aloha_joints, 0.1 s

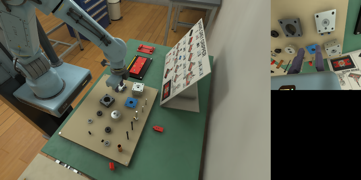R joints 11 26 31 122 -33 44 27, 462 96 84, 1 0 -100, 5 100 0, 32. Torso joints 522. Base. Camera 712 -303 602, -26 58 -77, 92 38 -2
[0.193, 0.449, 0.540, 2.126, -0.583, 0.760, 0.464, 0.45, 0.522, 0.000, 0.000, 0.000]

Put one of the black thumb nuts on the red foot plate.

[0.403, 0.403, 0.664, 2.203, -0.614, 0.755, 0.142, 0.45, 0.523, 0.000, 0.000, 0.000]
